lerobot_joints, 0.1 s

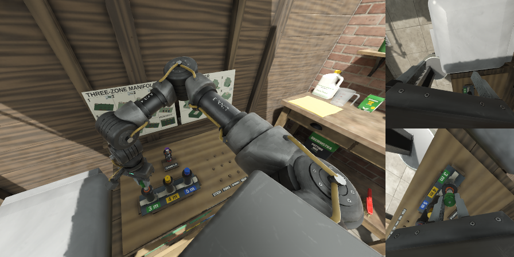R joints 105 10 -110 113 -69 7 67, 444 -77 192, 0 0 -100, 83 56 0, 25. L joints 140 46 -132 121 -72 27 -151, 441 354 346, 0 0 -100, 80 -60 0, 110. Torso joints 817. Base. Camera 115 -56 693, 58 -51 -64, -66 -75 0
{"right_j1.pos": 104.5, "right_j2.pos": 10.1, "right_j3.pos": -109.7, "right_j4.pos": 112.7, "right_j5.pos": -69.1, "right_j6.pos": 6.9, "right_j7.pos": 67.1, "right_grip.pos": 23, "left_j1.pos": 140.4, "left_j2.pos": 46.4, "left_j3.pos": -131.5, "left_j4.pos": 120.6, "left_j5.pos": -71.8, "left_j6.pos": 27.0, "left_j7.pos": -150.8, "left_grip.pos": 100, "t1.pos": 816.6, "forward.pos": 0.0, "left.pos": 0.0, "turn_left.pos": 0.0}

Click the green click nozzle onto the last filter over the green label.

{"right_j1.pos": 103.1, "right_j2.pos": 10.0, "right_j3.pos": -110.4, "right_j4.pos": 112.3, "right_j5.pos": -68.7, "right_j6.pos": 5.5, "right_j7.pos": 66.7, "right_grip.pos": 1, "left_j1.pos": 140.4, "left_j2.pos": 46.3, "left_j3.pos": -131.6, "left_j4.pos": 120.5, "left_j5.pos": -71.8, "left_j6.pos": 27.0, "left_j7.pos": -150.8, "left_grip.pos": 100, "t1.pos": 816.6, "forward.pos": 0.0, "left.pos": 0.0, "turn_left.pos": 0.0}
